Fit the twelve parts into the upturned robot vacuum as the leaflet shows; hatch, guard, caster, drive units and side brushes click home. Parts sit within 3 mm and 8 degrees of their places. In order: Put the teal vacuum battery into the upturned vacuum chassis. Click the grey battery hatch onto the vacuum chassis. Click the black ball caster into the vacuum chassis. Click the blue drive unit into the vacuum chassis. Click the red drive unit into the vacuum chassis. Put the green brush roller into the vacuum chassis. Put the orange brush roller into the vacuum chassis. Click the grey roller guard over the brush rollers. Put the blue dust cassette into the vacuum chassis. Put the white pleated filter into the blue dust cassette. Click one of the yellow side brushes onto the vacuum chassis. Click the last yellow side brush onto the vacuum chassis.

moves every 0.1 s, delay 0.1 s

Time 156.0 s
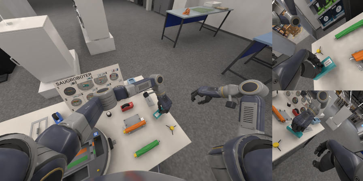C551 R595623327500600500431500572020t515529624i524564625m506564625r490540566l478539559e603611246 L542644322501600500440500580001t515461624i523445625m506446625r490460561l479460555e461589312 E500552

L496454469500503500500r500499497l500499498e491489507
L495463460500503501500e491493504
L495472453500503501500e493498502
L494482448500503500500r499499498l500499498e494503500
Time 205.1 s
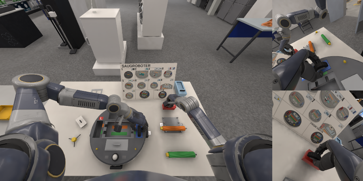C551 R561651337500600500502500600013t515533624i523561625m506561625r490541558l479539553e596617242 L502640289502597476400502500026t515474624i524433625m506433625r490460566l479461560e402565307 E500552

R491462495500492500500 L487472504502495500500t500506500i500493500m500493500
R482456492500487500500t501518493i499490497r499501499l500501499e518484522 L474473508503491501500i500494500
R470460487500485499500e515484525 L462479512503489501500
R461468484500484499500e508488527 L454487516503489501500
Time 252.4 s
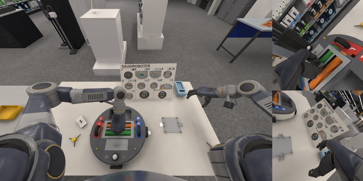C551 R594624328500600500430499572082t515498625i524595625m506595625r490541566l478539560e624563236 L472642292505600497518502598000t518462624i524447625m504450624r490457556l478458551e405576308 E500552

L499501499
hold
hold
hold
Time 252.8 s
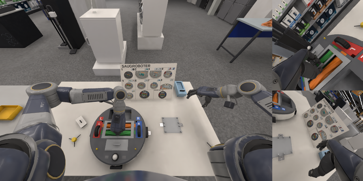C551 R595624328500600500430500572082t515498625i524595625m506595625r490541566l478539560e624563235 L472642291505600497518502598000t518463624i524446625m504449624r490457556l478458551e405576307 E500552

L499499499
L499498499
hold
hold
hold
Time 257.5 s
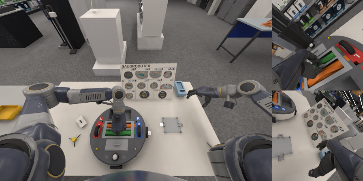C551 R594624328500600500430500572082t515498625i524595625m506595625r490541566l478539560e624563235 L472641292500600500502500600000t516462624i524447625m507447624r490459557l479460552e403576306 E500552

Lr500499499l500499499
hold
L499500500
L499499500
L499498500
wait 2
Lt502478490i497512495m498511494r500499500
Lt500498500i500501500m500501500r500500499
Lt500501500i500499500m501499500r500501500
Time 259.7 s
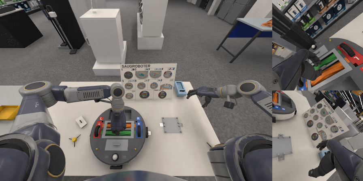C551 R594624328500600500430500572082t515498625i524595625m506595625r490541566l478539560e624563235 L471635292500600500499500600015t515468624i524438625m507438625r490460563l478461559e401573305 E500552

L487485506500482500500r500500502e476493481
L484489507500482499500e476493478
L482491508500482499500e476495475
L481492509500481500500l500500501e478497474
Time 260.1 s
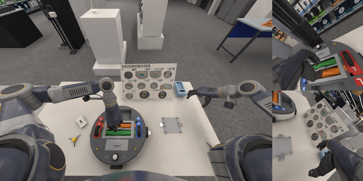C551 R595624328500600500430500572082t515498625i524595625m506595625r490541566l478539560e624563235 L466628295500600500474500596020t515470624i524435625m507436625r490460566l478461559e391569298 E500552

L480494510500481500500e481498474
L479496510500482500500e481497473
L478497511500482500500e483497473
L477497511500481500500e485498472
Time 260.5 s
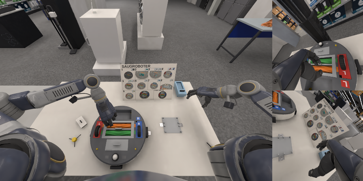C551 R595624328500600500430500572082t515498625i524595625m506595625r490541566l478539560e624563235 L458625299500600500447500585020t515470624i524435625m507436625r490460566l478461560e382568286 E500552

L477497511500481500500e487498473
L478498511500482500500e489498475
L478498511500482500500
L478498511500482500500
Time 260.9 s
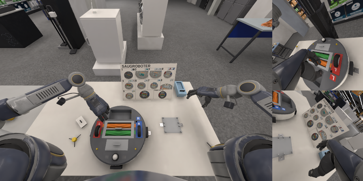C551 R595624328500600500430500572082t515498625i524595625m506595625r490541566l478539560e624563235 L449624304500600500428500569020t515470624i524435625m507436625r490460566l478461560e376567273 E500552

L479498511500481500500
L479498511500481500500
L479499510500482501500e495495481
L479499510500482501500
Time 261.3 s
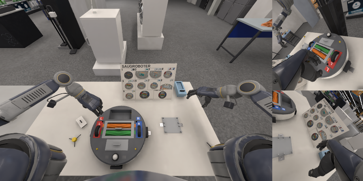C551 R595624328500600500430500572082t515498625i524595625m506595625r490541566l478539560e624563235 L439623310501600500409501542020t515470624i524435625m507436625r490460566l478461560e373568263 E500552

L479499510500481500500
L480499510500481500500
L481499510501482500500
L481499509501482500500e499498485
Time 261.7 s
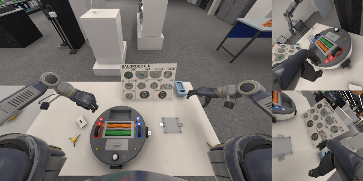C551 R595624328500600500430500572082t515498625i524595625m506595625r490541566l478539560e624563235 L430623315500600499401500515020t515470624i524435625m507436625r490460566l478461560e371567255 E500552

R500500499 L481500509500482500500e499497486
L481500509500481500500e500498488
L481500509500481500500e500499488
L481500509500482500500e500499489
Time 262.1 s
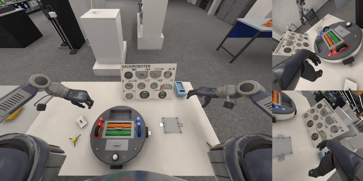C551 R595625328500600500430500572082t515498625i524595625m506595625r490541566l478539560e624563235 L421623320501600500401501486020t515470624i524435625m507436625r490460566l478461560e371566248 E500552

L481500509501482500500e500498488
L481499509501481501500
L481499509500481501500
L481499510500482500500
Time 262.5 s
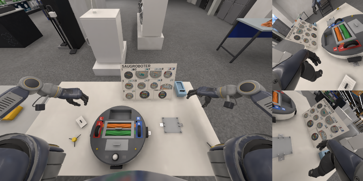C551 R595624328500600500430500572082t515498625i524595625m506595625r490541566l478539560e625563235 L413623325500600500409500459020t515470624i524435625m507436625r490460566l478461560e371565243 E500552

L481500510500482500500
L484500508500484500500
L487499505501488500500e500494494
L492499503501492500500e500495497
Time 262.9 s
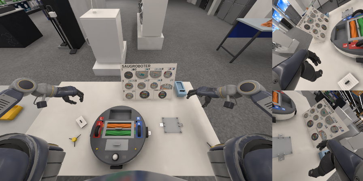C551 R595624328500600500430500572082t515498625i524595625m506595625r490541566l478539560e625563235 L406623329501600499422500438020t515470624i524435625m507436625r490460566l478461560e371565240 E500552

hold
L500500499500499500500
hold
hold
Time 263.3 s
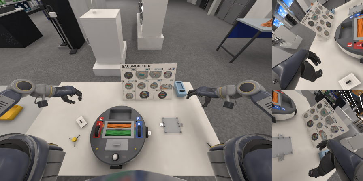C551 R595625328500600500430500572082t515498625i524595625m506595625r490541566l478539560e625563235 L403623330501600500428500430020t515470624i524435625m507436625r490460566l478461560e371564239 E500552

hold
hold
R501499499
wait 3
B500499503
B499494514
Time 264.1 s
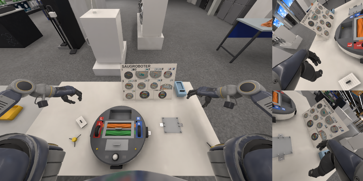C551 R595624328500600500430500572082t515498625i524595625m506595625r490541566l478539560e625563235 L403623330501600500428500430020t515470624i524435625m507436625r490460566l478461560e371564239 E500552

R500500499 L501499499 B497486529
B496478544
B495473555
B495470564
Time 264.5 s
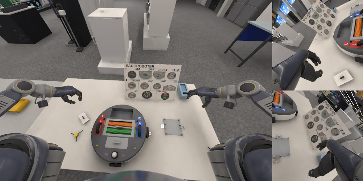C551 R595624328500600500430500572082t515498625i524595625m506595625r490541566l478539560e626563235 L404624330501600500428501430020t515470624i524435625m507436625r490460566l478461560e372563238 E500552

B494468568
B494467568
B495469564
B496474556
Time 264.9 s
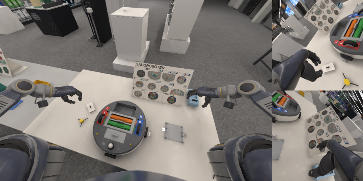C551 R595625328500600500430500572082t515498625i524595625m506595625r490541566l478539560e625563236 L403623331501600500428501430020t515470624i524435625m507436625r490460566l478461560e371564239 E500552

B497480544
B497486529
B498493513
hold
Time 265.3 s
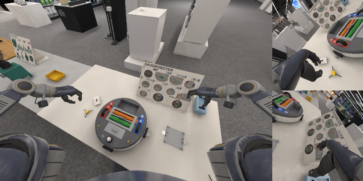C551 R595625328499600500430500572082t515498625i524595625m506595625r490541566l478539560e624563236 L403623331501600500428500430020t515470624i524435625m507436625r490460566l478461560e370564239 E500552

hold
hold
hold
hold
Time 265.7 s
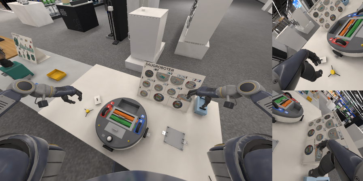C551 R595625328500600500430500572082t515498625i524595625m506595625r490541566l478539560e625563235 L403623330501600500428501430020t515470624i524435625m507436625r490460566l478461560e371564239 E500552

R511493492500497500500
R522485485500494500500
R530480482500491500500
R535479484500490500500e500492496
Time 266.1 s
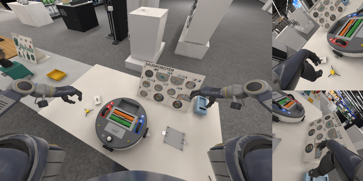C551 R599621325500600500427500569082t515498625i524595625m506595625r490541566l478539560e624563232 L403623330501600500428500430020t515470624i524435625m507436625r490460566l478461560e371564239 E500552

R538483499500490500500e502492512
R538490516500490500500e504498532
R533502528499490500500e503503545
R528513532499492500500e500507549
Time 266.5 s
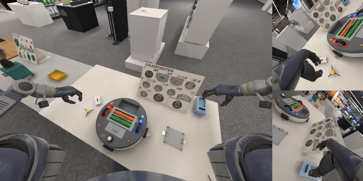C551 R616615325500600501418499557082t515498625i524595625m506595625r490541566l478539560e625562238 L403624331501600500428501430020t515470624i524435625m507436625r490460566l478461560e371564239 E500552

R521526527500494499500e497511542
R515540518500495499500e494518533
R509548509500497499500e493524524
R505548505500498499500e492523518
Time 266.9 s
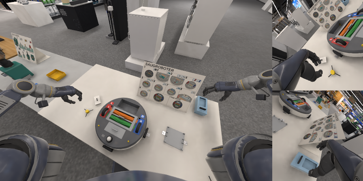C551 R626626336499600500412499548082t515498625i524595625m506595625r490541566l478539560e624567256 L403623330501600500428500430020t515470624i524435625m507436625r490460566l478461560e371563238 E500552

R502539502e493518511
R500527500501499499500e496513507
R500513499
hold
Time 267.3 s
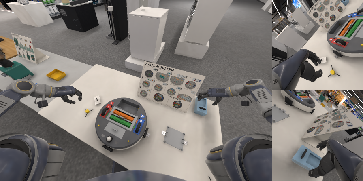C551 R627643337499600500411500546082t515498625i524595625m506595625r490541566l478539560e621575262 L403623330501600500428500430020t515470624i524435625m507436625r490460566l478461560e371563238 E500552

hold
hold
hold
R499508501499500500500
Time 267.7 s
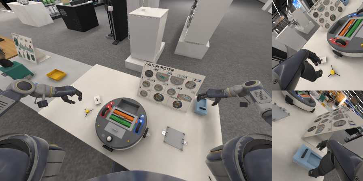C551 R627644337500600500411500546082t515498625i524595625m506595625r490541566l478539560e621576262 L403623330501600500428500430020t515470624i524435625m507436625r490460566l478461560e371563238 E500552

R498517503t500504500i500495500m500496500
R498519502m500495500
R500516500t500504500i500495500m500495500
R500510499t499504500i500495500m500495500
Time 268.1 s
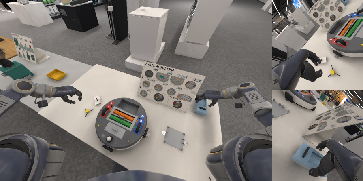C551 R627650338500600499411500545076t516501625i524591625m506592625r490541566l478539560e620579265 L403623330501600500428500430020t515470624i524435625m507436625r490460566l478461560e371563238 E500552

Rt499504500i500495500m500495500
Rt500504500i500495500m500495500
Rt500504500i500495500m500495500
Rt500499500i500499500m501500500
Rt500507500i500497500m500497499l500500499
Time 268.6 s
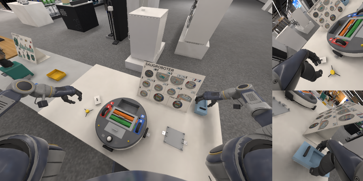C551 R627653339500600500411500546065t515505624i524585625m506585626r490541566l478539560e619580265 L403623330501600500428500430020t515470624i524435625m507436625r490460566l478461560e371563238 E500552

Rt501516500i499493500m500494499r500500497l501500497
Rt501523499i499490500m499491499
Rt501521499m500491499r500500497l501501497
Rt501521498i499489499m500489498r500500497l501501497
hold
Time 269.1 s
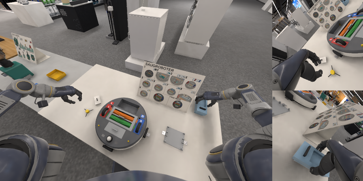C551 R627653339500600499411500546063t515507625i524585625m506585625r490541562l479540556e619580265 L403623330501600500428500430020t515470624i524435625m507436625r490460566l478461560e371563238 E500552

Rr500500497l500500498
R500493499r500501497l500500498 L503500506500503500500
R500481498 L509501518500508500500
R499467498500499500500r500501497l500501498e507482492 L516504530500513500500
R497455497500497500500e508476490 L520509539500516500500
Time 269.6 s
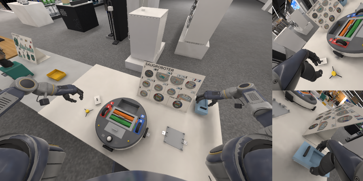C551 R627649338500600500411500545063t515507625i523585625m506585625r490541559l479540553e620579264 L405623334501600500425500434020t515470624i524435625m507436625r490460566l478461560e370565244 E500552

R494450492500495500500e508475486 L521518540500516501500
R490450486500494500500r500501499l500501499e508476483 L519530535501515501500
R483455478500492500500e507478477 L514540525501511500500
R476464470500490501500e506482474 L508547514501507500500
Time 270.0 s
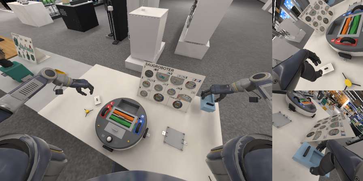C551 R624629335501600500408501539063t515507625i523585625m506585625r490542557l478541552e623568257 L414632351500600500411500454020t515470624i524435625m507436625r490460566l478461560e374571267 E500552

R470476464500489501500 L503545506501505500500
R466487461500488500500 L500536502e510518510
R462495466500487500500 L500522500
R456499473500486501500 L500509499
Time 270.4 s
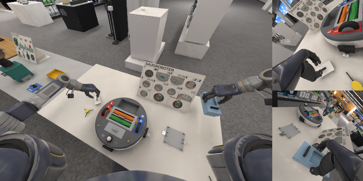C551 R612617321501600500403501524063t515507625i523584625m506585625r490542556l478541551e625562243 L416651355501600500408500462020t515470624i524435625m507436625r490460566l478461560e380581275 E500552

R451500481500486501500e499503496
R448500488500486501500e500500507
R447500494499485501500e501501518
R447500497499485501500e501501524
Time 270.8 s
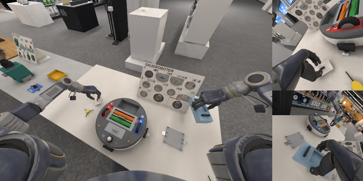C551 R591618312501600500400501502063t515507625i523584625m506585625r490542556l478541551e625564240 L416654356500600500408500461020t515470624i524435625m507436625r490460566l478461560e381583276 E500552

R447499501500486500500e499501532
R447499503500486500500e498501536
R447499505501486501500e494501543
R448499506500487501500e490502547
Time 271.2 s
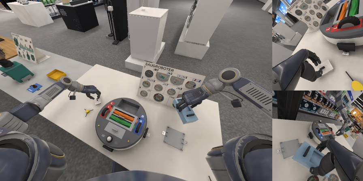C551 R567618313501600500402501480063t515507625i523584625m506585625r490542556l478541551e625563253 L416653356500600500408500461020t515470624i524435625m507436625r490460566l478461560e380582275 E500552

R448499508500487501500e486502550
R448499509501487501500e479501554
R448499510501487500500e475501553
R449499510500487500500e469503552
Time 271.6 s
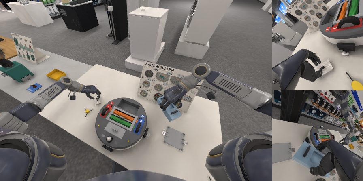C551 R547618316500600500407500462063t515507625i523584625m506585625r490542556l478541551e619563275 L416653356500600500408500461020t515470624i524435625m507436625r490460566l478461560e380582275 E500552

R449500510500486501500e464502550
R449501510501486501500e458501548
R449502510501486500500e454501544
R449502510500485500500e449502540
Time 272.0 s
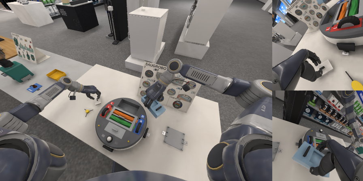C551 R521618322501600500419500442063t515507625i523584625m506585625r490542556l478541551e603564298 L416653355500600500408500461020t515470624i524435625m507436625r490460566l478461560e381582275 E500552

R449505510500484501500e445503535
R450507510501483501500e442505529
R454510509501483500500e440505523
R460514507501483500500e442508516
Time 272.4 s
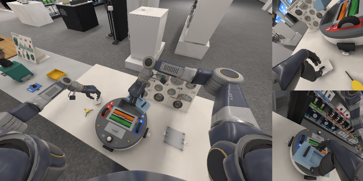C551 R499620327500600500436500423063t515507625i523584625m506585625r490542556l478541551e579565314 L417653355500600500408500461020t515470624i524435625m507436625r490460566l478461560e381582275 E500552

R471516505501485501500e454508509
R485515502500488501500e469506504
R495510501500493501500
R500504499501497500500
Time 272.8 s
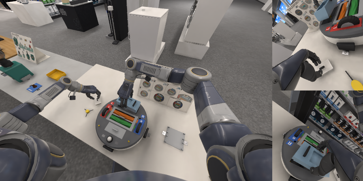C551 R486628330500600500455500411063t515507625i523584625m506585625r490542556l478541551e560568318 L417653355500600500408500461020t515470624i524435625m507436625r490460566l478461560e381582275 E500552

hold
R501499499
hold
R502500499501501502500
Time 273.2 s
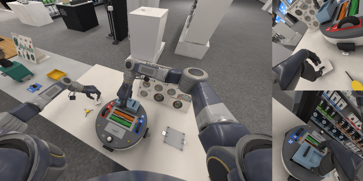C551 R485629330500600500457501410063t515507625i523584625m506585625r490542556l478541551e558569319 L417653355500600500408500461020t515470624i524435625m507436625r490460566l478461560e381582275 E500552

R503502498502501504500
R504504498502500505500
R503504499
R501504499
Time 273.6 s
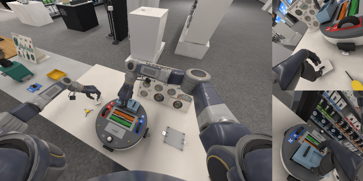C551 R485630330496600503457501410063t515507625i523584625m506585625r490542556l478541551e562570318 L417653355500600500408500461020t515470624i524435625m507436625r490460566l478461560e381582275 E500552

R500504499
R501504498
R502505498
R502505498t500521498i500490500m499490499r499501499
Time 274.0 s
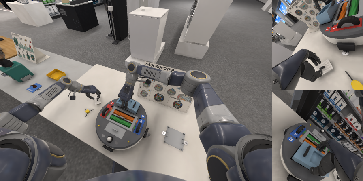C551 R485632330495600503457500410063t515507625i523584625m506585625r490542556l478541551e562572318 L417653355500600500408500461020t515470624i524435625m507436625r490460566l478461560e381582275 E500552

R501504499500500499500
R500504500499500498500
R499504500499500497500
R499504500499500497500
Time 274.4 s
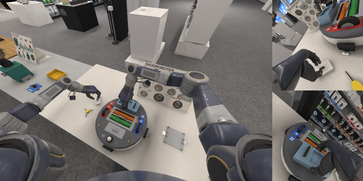C551 R486635330497600502457500410063t515507625i524585626m506585625r490543556l478542551e560573318 L417653355500600500408500461020t515470624i524435625m507436625r490460566l478461560e381582275 E500552

R498505500499500498500
R498506500
R498506500
R498506500e496500501
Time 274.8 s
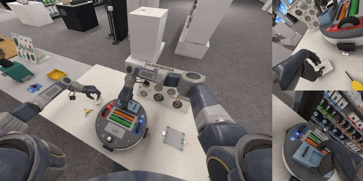C551 R485637331500600500457500410063t516507625i525585626m506585625r490543556l478542551e557573318 L416653355500600500408500461020t515470624i524435625m507436625r490460566l478461560e381582275 E500552

R500499499500500500500e499500500
R499498500
hold
hold
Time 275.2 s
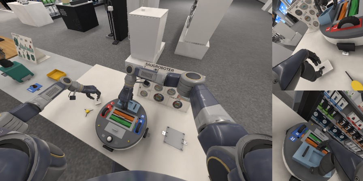C551 R486637330500600500457500410063t516507624i525585626m506585625r490543556l478542551e557574318 L417654355500600500408500461020t515470624i524435625m507436625r490460566l478461560e381582275 E500552

Rt497521498i499489499m500490499
hold
R498499500
R498495500
